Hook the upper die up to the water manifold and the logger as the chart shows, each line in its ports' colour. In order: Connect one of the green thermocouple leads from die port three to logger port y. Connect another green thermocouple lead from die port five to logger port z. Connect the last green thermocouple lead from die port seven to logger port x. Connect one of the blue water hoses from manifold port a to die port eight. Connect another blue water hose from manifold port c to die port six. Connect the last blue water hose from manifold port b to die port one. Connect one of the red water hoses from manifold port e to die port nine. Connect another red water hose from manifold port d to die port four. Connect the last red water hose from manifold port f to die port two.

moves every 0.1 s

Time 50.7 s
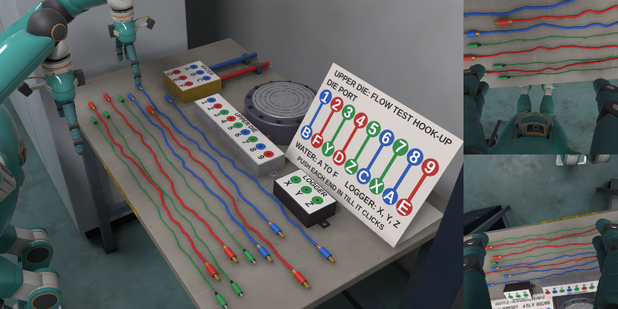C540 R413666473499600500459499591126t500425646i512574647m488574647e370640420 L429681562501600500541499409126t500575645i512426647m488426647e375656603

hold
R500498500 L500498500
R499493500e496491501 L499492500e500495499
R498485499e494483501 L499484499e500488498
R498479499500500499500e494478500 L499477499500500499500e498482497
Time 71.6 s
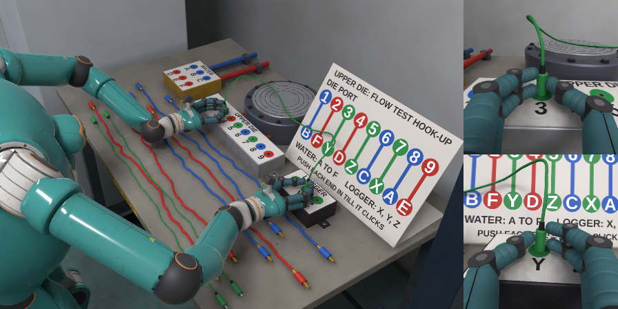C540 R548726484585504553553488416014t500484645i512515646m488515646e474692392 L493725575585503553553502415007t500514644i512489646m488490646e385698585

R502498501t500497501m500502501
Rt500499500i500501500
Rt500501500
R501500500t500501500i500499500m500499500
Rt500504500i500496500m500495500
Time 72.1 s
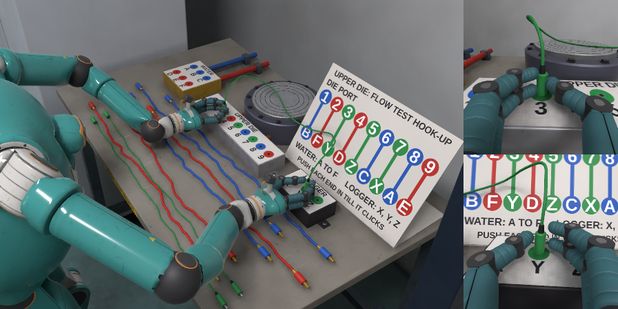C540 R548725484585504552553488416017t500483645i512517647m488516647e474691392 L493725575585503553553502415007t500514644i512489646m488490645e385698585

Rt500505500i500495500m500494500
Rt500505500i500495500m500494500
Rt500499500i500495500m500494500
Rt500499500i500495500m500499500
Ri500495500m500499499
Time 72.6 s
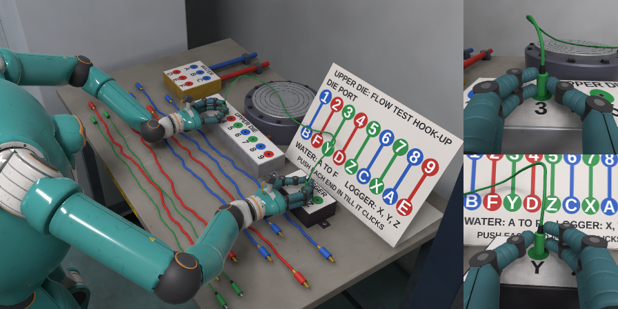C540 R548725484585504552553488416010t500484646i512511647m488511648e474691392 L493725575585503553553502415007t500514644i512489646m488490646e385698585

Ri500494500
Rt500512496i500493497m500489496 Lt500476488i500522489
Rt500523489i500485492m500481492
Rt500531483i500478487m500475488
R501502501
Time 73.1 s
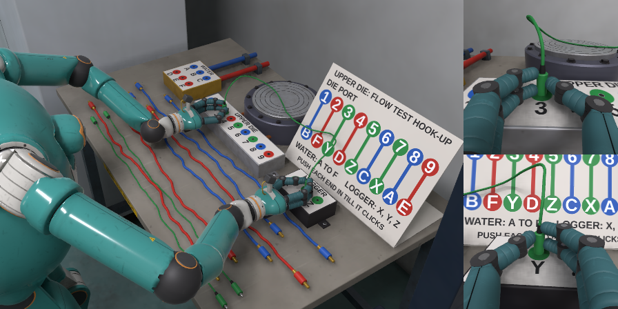C540 R548725484585504553553488416005t500486645i512508646m488509647e474691392 L493725575585503553553502415007t500514644i512490646m488490646e385698585

R501504500
R501507500
R501509500
R501511500
R501513500
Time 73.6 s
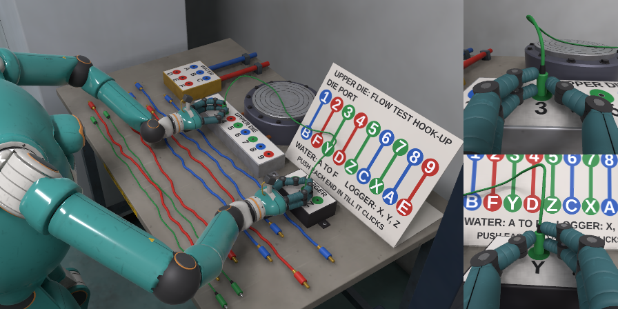C540 R548725484585502553552488416005t500486645i512508646m488509647e474692392 L493725575585503553553502415007t500514644i512490646m488490646e385698585

R501513500
R501513500
hold
hold
R501506500 L501502500e501496503
R500499500 L500497500
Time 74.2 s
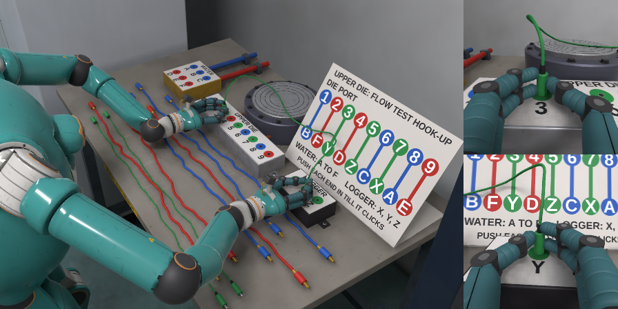C540 R548725484585503552552488416005t500486645i512508646m488509647e474692392 L493725575585504553553502415007t500514644i512490646m488490646e386697585

R500498500
hold
R501502500e501498502 L500500500
R501505500 L500504500
hold
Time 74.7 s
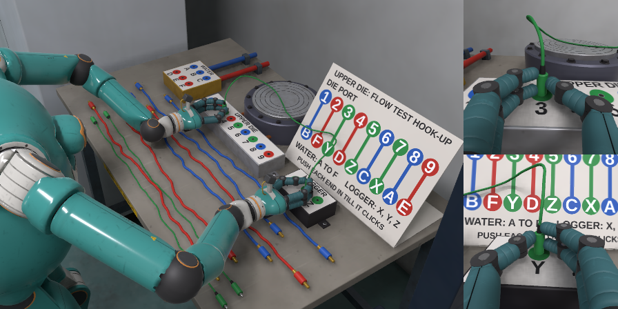C540 R548725484585503553552488416005t500486645i512507646m488509647e475691392 L493724575585504553553501415007t500514644i512490646m488490646e386697586

R500505500
hold
L500504500
Rt500528484i500480489
R501503500t500521489i500487493m500483492
R501500500t500507496i500499498m500497497
Rt500497500i500508501m500506500
Rt500496501i500509501m500507500
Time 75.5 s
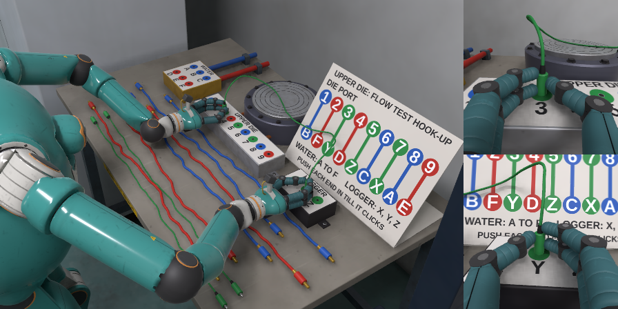C540 R548725484585504553553488416008t500485645i512510646m488511646e475690392 L493725575585503553553502415007t500514644i512490646m488490646e385697586

Rt500496501i500509501m500507500
R500501500501500501500t500496500i500505500
R500501500505500505500t500499500i500501500m500502500
R500502500509500508500
R501501500507501506500m500499500
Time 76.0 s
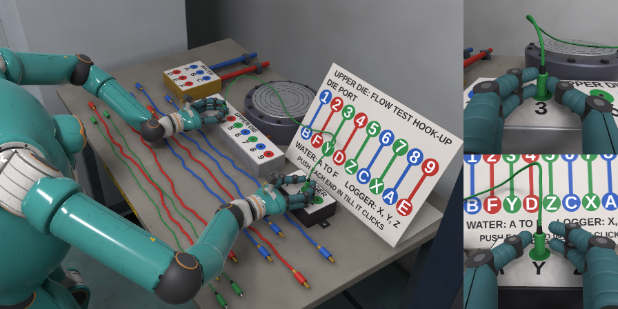C540 R549725484585505553553497415019t500481646i512517647m488518646e474691391 L493725575585504553553502415007t500514644i512490646m488490646e385697586

hold
hold
R500501500
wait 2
R500502500
hold
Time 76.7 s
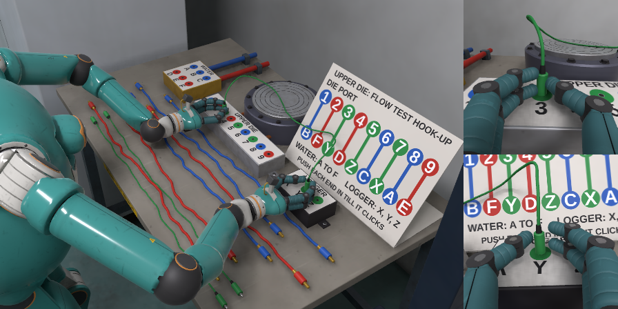C540 R549725484585506552552500415018t500482646i512517647m488517646e474691391 L493725575585503553553502415007t500514644i512490646m488490646e385697586

R501502500
hold
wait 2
Rt500505500i500495500m500496500
hold
Rt500503500i500495500m500496500
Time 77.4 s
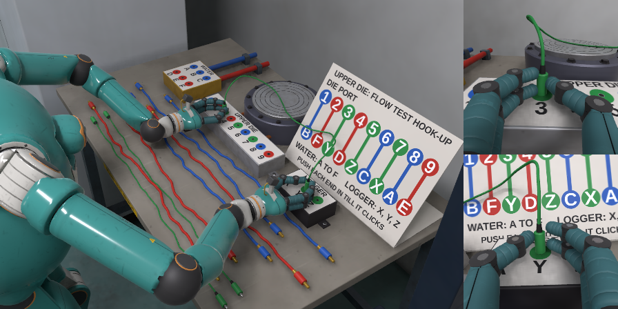C540 R549726484585506552552500415012t500484646i512513647m488514646e474691392 L493725575585503553553502415007t500514644i512490646m488490646e385697586

Rt500499500i500495500m500496501
Ri500495500m500496500
Ri500495500m500495500
Ri500494500m500500499
Rt500507497i500496498m500496498
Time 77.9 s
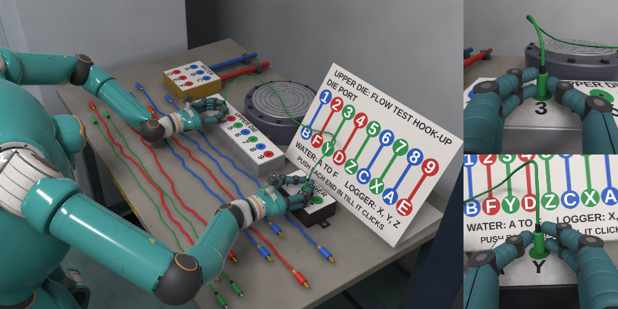C540 R549726484585506552552500415010t500482646i512508647m488511647e474691391 L493725575585503553553502415007t500514644i512490646m488490646e386697586

Rt500518492i500489494m500488494
Rt500528486i500482490m500480491
Rt500529484i500479488m500478489
hold
R500502500
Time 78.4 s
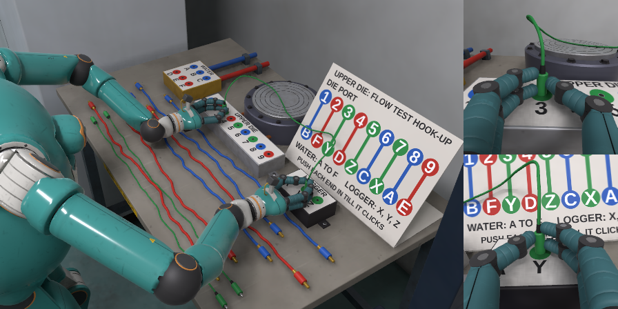C540 R549726484585506552552500415006t500486645i512507646m488510646e474691392 L493725575585503553553502415007t500514644i512490646m488490646e386697586

R500504500
R500507500
R500509500
R500511500
R500512500
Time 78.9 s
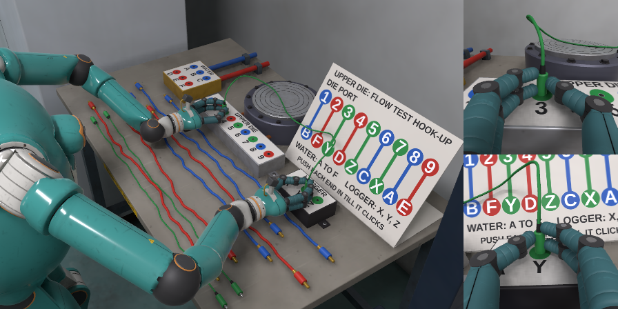C540 R549726484585504552552500415006t500486645i512507646m488510646e474692392 L493725575585503553553501415007t500514644i512490646m488490646e386697585

R500512500
hold
R500512500
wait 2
R500506500
R500500499
R501499500
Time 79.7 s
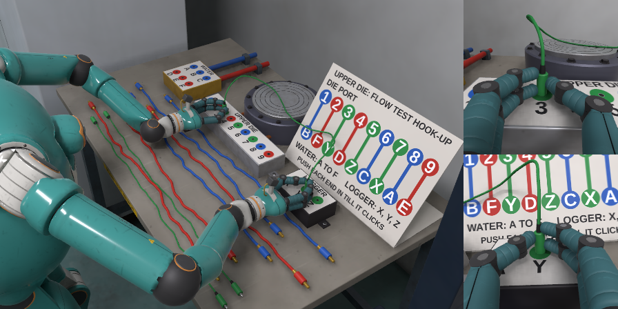C540 R549726484585505552552500415005t500486645i512507646m488510646e474692392 L493725575585503553553501415007t500514644i512490646m488490646e386697585

hold
R501503500
R501506500
hold
hold
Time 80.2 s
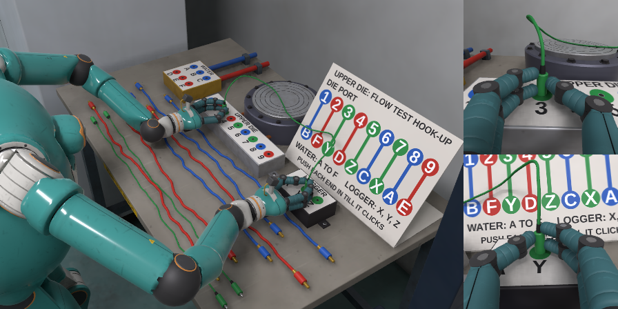C540 R549726484585505552552500415005t500486645i512507646m488510646e474692392 L493725575585503553553502415007t500514644i512490646m488490646e386697586

R501503500t500527485i500480489 L500501500t500482492i500517492m500515493
R500501499t500520490i500487493m500485493 L500499499t500494498i500506498m500505498
R497500497t500507497i500500498m500497498 L496496497t500501500i500499500m500499500
R493498494t500497500i500509500m500506500 L491492495t500502500i500498500m500498500
R487497491t500495501i500510501m500507501e497492490 L486488493t500502500i500497500m500497500
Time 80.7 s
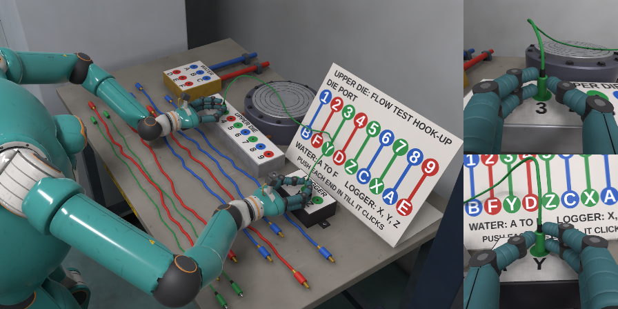C540 R547725482585506552552500415009t500486644i512511645m488512646e474691390 L490722574585504552552501415009t500515644i512489646m488489646e384697587

R484496487t500494501i500510501m500508501e496490487 L481489491t500502500i500495500m500495500
R482496485500499501500t500496501i500505501m500504501 L476488492500501500500i500495500m500495500
R481496483499498502500t500499500 L472488493500503500500t500501501i500496501m500496501e482493515
R481494482495495502500 L468486495500507500500t500501501e475486521
R481495481491491502500i500499500 L466486497499512501500t500501501e466480525
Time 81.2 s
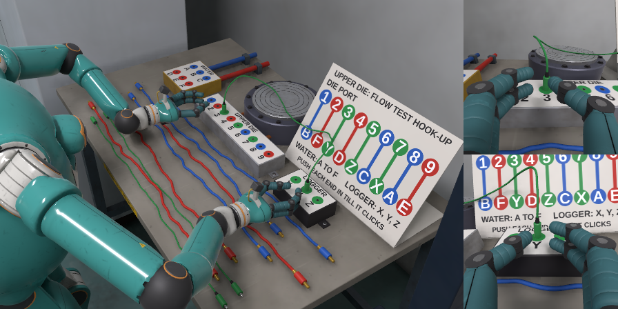C540 R537722474582510556557497418020t500481645i512518647m488518647e471683380 L476715570589504546546501411017t500518645i512483647m488483647e376692594

R481494479486487502500 L465488499500516503500t500501500m500499500e456472527
R481495478482484503500 L465490501501519504500e450465525
R482494477481483504500 L464490504501521506500
R483496476480482505500 L463494506501521509500
R484495475479481505500 L463495508502521511500
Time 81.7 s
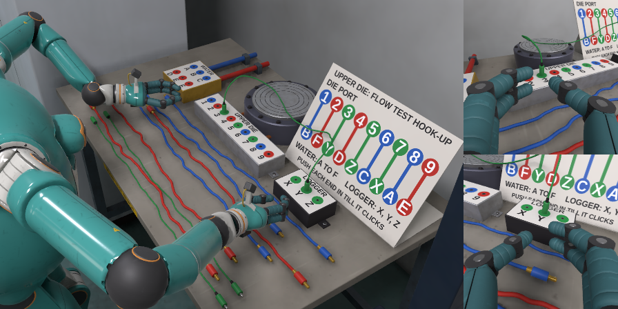C540 R527718462561537570579479442019t500481645i512517647m488518647e464659367 L456710571598515513512506401019t500518645i512483647m488483646e349673606

R485494473480481505500 L463496509503521513500
R486495471481481505500 L463497511504521515500
R487495470481482506500 L463498513505520516500
R487495470481482506500 L463499514506520518500
R487495471481482506500 L463500515506520519500
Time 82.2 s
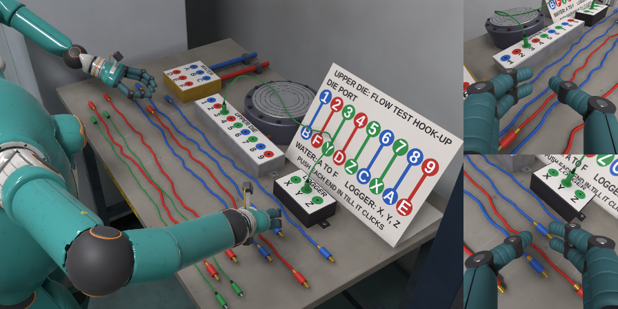C540 R519715448535563569594475476019t500481645i512517647m488518647e454642362 L438709576590539483477512403019t500518645i512483647m488482646e322649603

R488497471481482505500 L463501515507520520500
R488498471480481504500 L463503515508520522500
R487500471479482504500 L465503514510520523500
R487501471477483503500 L465505514513519524500
R488503472477483501500 L466506514515518525500
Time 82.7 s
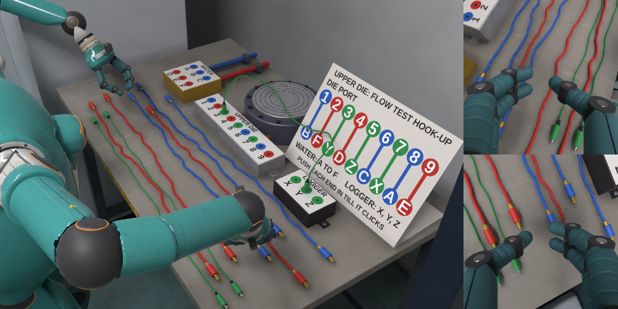C540 R510714431507589544596483520019t500481645i512517647m488518647e452637362 L415711583553577466437509423019t500518645i512483647m488482646e314640598

R488505473477483500500 L468507513517517525500
R490505476478485500500 L472509511519516524500
R491505480479486500500 L477509510521515523500
R492506484482488499500 L482508508520513521500
R494505487485490498500 L487507506518510517500e523502508
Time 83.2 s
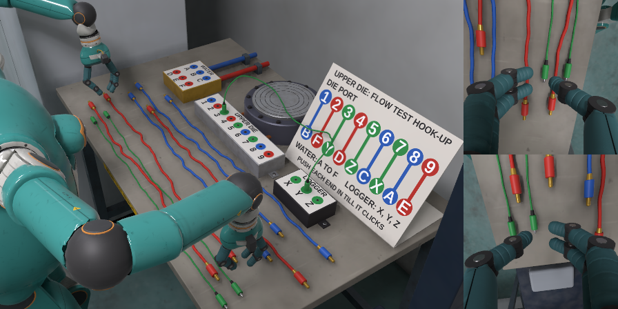C540 R504717419500600510587496548019t500481645i512517647m488518647e454639363 L400716589510599488417502444019t500518645i512483647m488482646e320641601

R496503491489494498500 L492506503514506512500
R498503495492497499500 L495504500509502507500
R499502498 L498503499504500503500
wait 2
L500500500
hold
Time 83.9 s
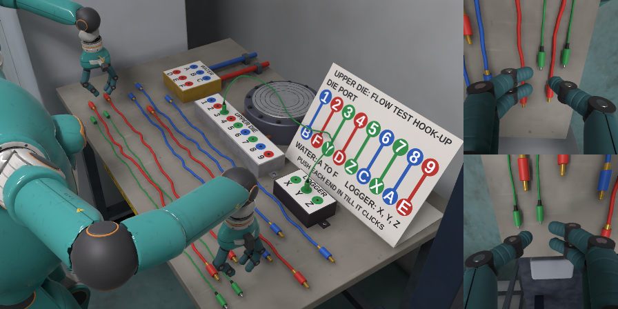C540 R503718417500600500585500553019t500481645i512517647m488518647e455641364 L398717590501600500415500447019t500518645i512483647m488482646e326642603

hold
R499500500
hold
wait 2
R499510502 L502510498500501500500
R497520504 L503520497
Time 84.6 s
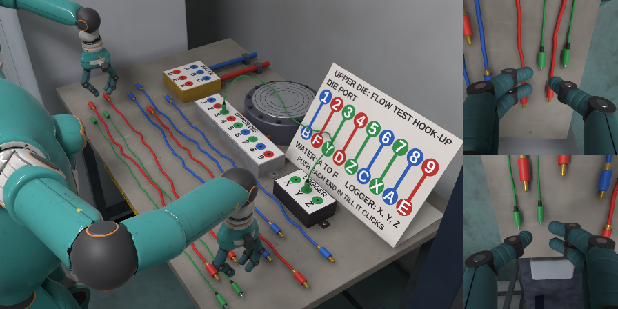C540 R503720417500600500585500552019t500481645i512517647m488518647e456641364 L398718590501600500415500448019t500518645i512483647m488482646e326642603

R496525506 L504525497
R497524505500501500500 L504525497
R498526503e507516502 L502527498
R499527502e506518501 L501528499
R500522501 L500521500
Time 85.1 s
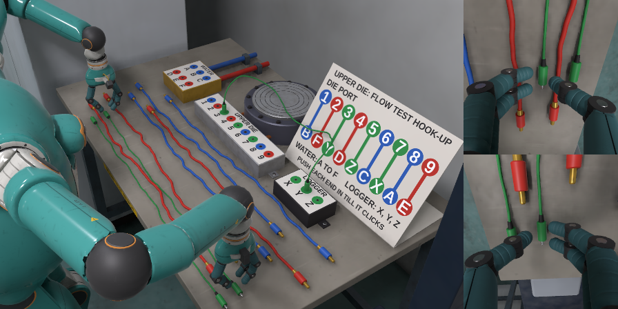C540 R502733419500600500586500552019t500481645i512517647m488518647e459649365 L400733588500600500415500448019t500518645i512483647m488482646e331648605

R500517500 L500513500
R500511500 L503505502500501500500
R500509500 L505502503500502500500
L503502502
L500503500
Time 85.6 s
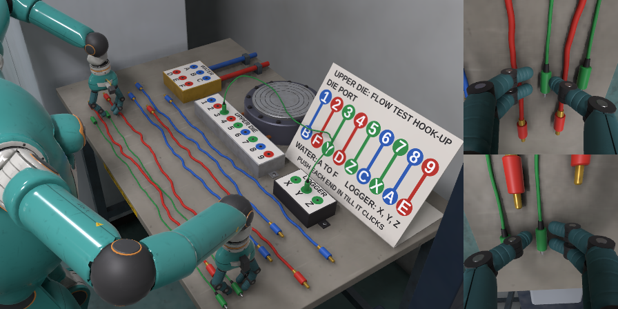C540 R502738419500600500586500552019t500481645i512517647m488518647e460652365 L401736589500600500414500449019t500518645i512483647m488482646e333650605

L500506499
Rt500501501 L500507499
L501505500
Ri500501500 Li500499500
hold
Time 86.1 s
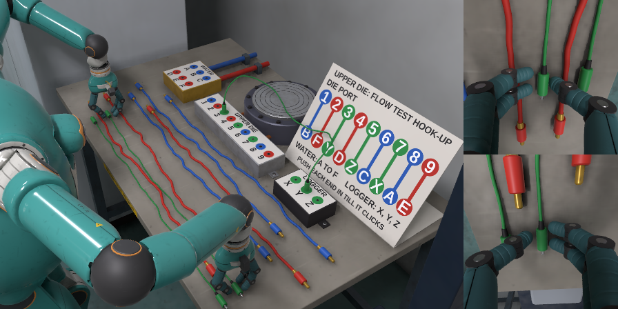C540 R502738419500600499586500552019t500482645i512517647m488518647e460652365 L401738589500600500414500449019t500519645i512483646m488483646e334651606

Rt500500501 Lt500500501
Rt500504501i500496500m500496500 Lt500497501i500503501m500503501
Ri500495500m500495500 Lt500496501i500504501m500504501
Rt500505500m500495500
R501507501t500505500i500495500m500495500 Lt500494500i500506500m500506500
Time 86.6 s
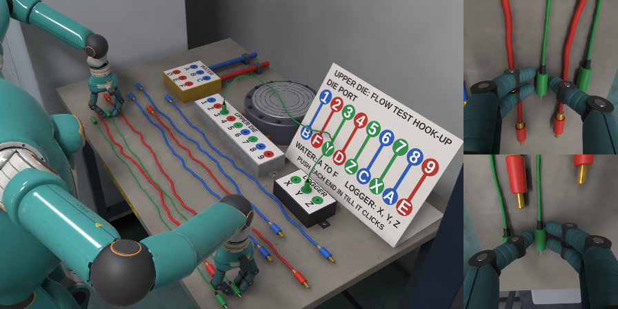C540 R501738419500600499586501552013t500484646i512514647m488514647e460652365 L401737589500600500414500449015t500517646i512486647m488485647e334651606

Rt500505500i500495500m500495500 Lt500494500i500506500m500506500
Ri500495500m500495500 L501505500t500494500i500506500m500506500
Rt500505498i500496498m500496498 Lt500494498i500505498m500504498
Rt500516492i500489494m500488494 Lt500483492i500512494m500512494
Rt500526486i500481490m500481490 Lt500473485i500520490m500519490
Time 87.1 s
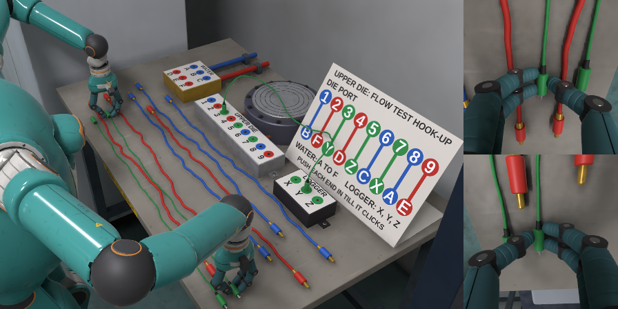C540 R501738419499600499586501552008t500485645i512510646m488510646e461652365 L400738589500600499414500449008t500515646i512490647m488490646e334651606

Rt500529484i500480489m500480489 Lt500470483i500522489m500521489
Ri500480490m500480490
Rt500527486 Lt500472484
hold
Rt500526486
hold
R502504501 L502503501
R502497502 L502496500
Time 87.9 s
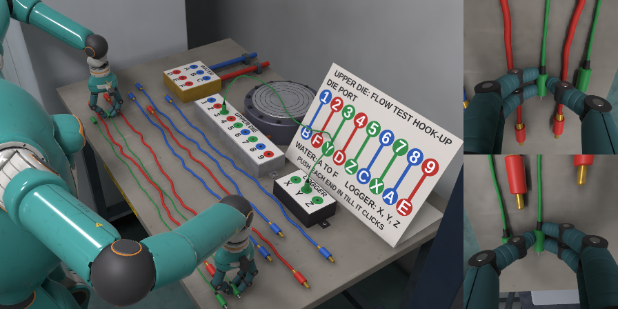C540 R501738419500600499586501552006t500486644i512510645m488509645e460652365 L401738589500600500414500449007t500513645i512490646m488490646e333651606

R502487502 L504486499
R501474503501501499500t500524488i500482491m500482491 L505474499500499500500
R500465503502503499500t500518492i500486494m500487494 L506466498498498500500
R502458504504507499500 L509460497494494500500
R506454504507512498500 L513456498490489499500
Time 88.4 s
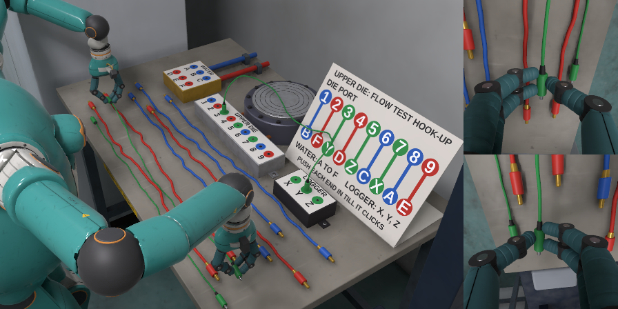C540 R503721421502600504589496545007t500486644i512510646m488509645e457644364 L404721588501600494417498444007t500513645i512490646m488490646e332646605

R509452505510517498500 L515454497487485499500
R509453506512519498500 L516454497484484499500
R510454506513519499500 L517455496482484499500
R511455506515519499500 L518456497480484498500e504492499
R512457507516518499500 L520458496480486498500
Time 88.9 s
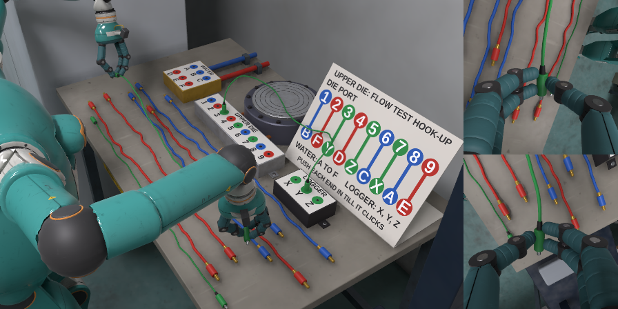C540 R508696425512596526598485509007t500486644i512510646m488509645e447631362 L414696585510593464436479426007t500513645i512490646m488490646e333641604

R513459508517516499500t500520490i500485493m500486493 L523460496479488498500
R516461510519514499500t500519491i500486494m500487494 L528462496479489497500
R519466513519513500500 L532466495480490497500
R522472516520510501500 L538470494482492496500
R524476519520508502500 L542474494483493495500
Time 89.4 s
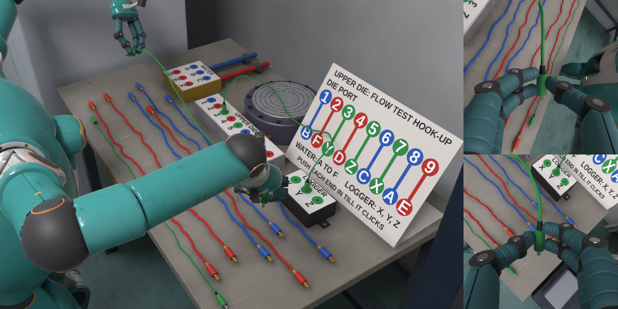C540 R518676432522582553597486481007t500486644i512510646m488510645e443627361 L431676581524574437447455428007t500513645i512490646m488490646e342642605

R526480522519506502500t500520491i500485493m500485494 L546479494485494494500t500473485i500522488
R528484526518504502500t500519492i500486494m500486494 L549483493487494494500
R530489528518503502500 L552487493490493493500
R531492529517503501500t500520491i500485493m500485493 L554491492492493492500
R531495531515503501500t500518491m500486493 L556495492493492490500e535521495
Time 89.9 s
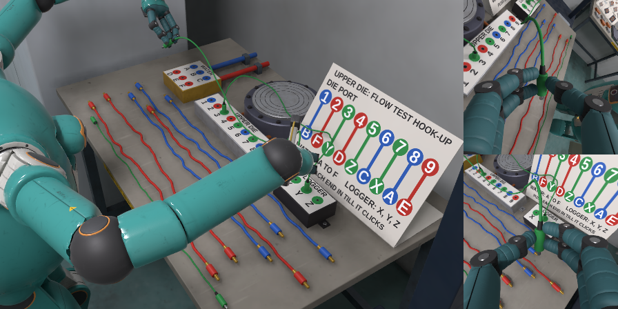C540 R534669447524561575596497471006t500486645i512510646m488510646e455639364 L459667577539556427449447432007t500513645i512490646m488490646e361647604

R532498532514502501500t500520490i500484493m500485493 L556499492494491489500e533523494
R532500534513502500500t500519491i500485493 L556502492496490488500
R531503534512503499500t500521489i500483492m500484492 L555505491497489486500
R529505533511505498500t500524487i500481491m500482491e522522522 L554507490498488484500
R528508531510506497500t500526485i500479489m500480489e518519521 L553511490500486483500
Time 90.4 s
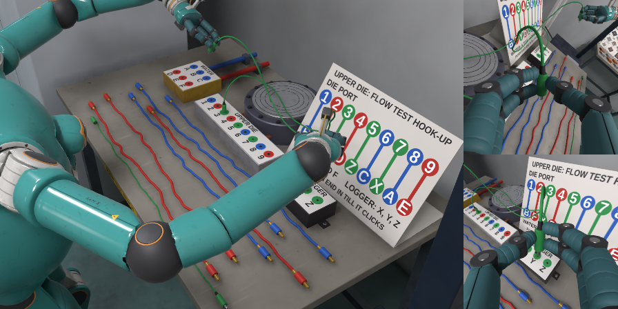C540 R550669463528545585594503467006t500487645i512510646m488510646e470653376 L486668572561540432450453427007t500513645i512490646m488490646e377657600

R525512529510506496500e514519518 L550515489501484482500
R521517527510507496500m500480490e511522515 L545520487502483482500
R515525521508508497500 L536528486503482482500
R509528515508509497500 L527532485504481482500
R502534508507510496500t500520489i500484492m500484492 L514537485504480483500
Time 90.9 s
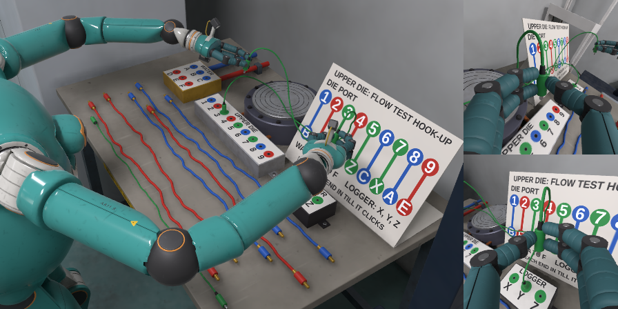C540 R561682476544528586589503454005t500487644i512510646m488510646e475665383 L510681565590516460465472411007t500513645i512490646m488490646e382672597

R496537503506511496500t500519491i500485493m500485493 L503537483504480483500
R491538498505512496500t500518492i500486494m500486494 L493537485505480485500e501500500
R489538495504513496500 L488537487506479488500t500478489i500518491m500517492e507502496
R489539494504514494500 L487538491506475492500t500481491i500516493m500514494e513512490
R489538495504515493500 L488538492506472495500t500479490i500517492m500515493
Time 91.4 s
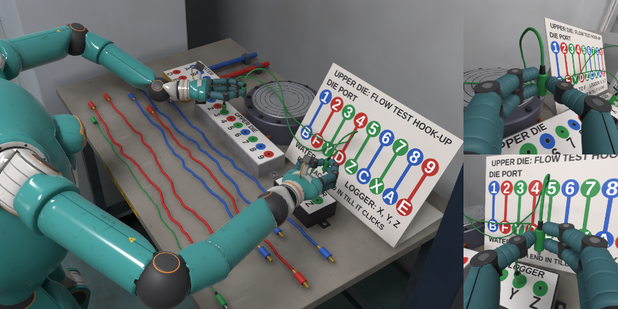C540 R556702474565517574575499434006t500486645i512510646m488510646e471673377 L506701560600497500499486401007t500514645i512490646m488490646e384676594

R490538496503516493500 L490537493506470499500t500476488i500520490m500518492
R493533497503516492500 L491533495505469503500t500474486i500522489m500520491
R496529499503515493500 L494528497505471506500t500473485i500523488m500521490
R498525501502513494500t500520490i500484493m500485493 L497523497504474507500e521529466
R500519503501510496500t500518491i500485493m500486493 L499516497503482506500e514526472
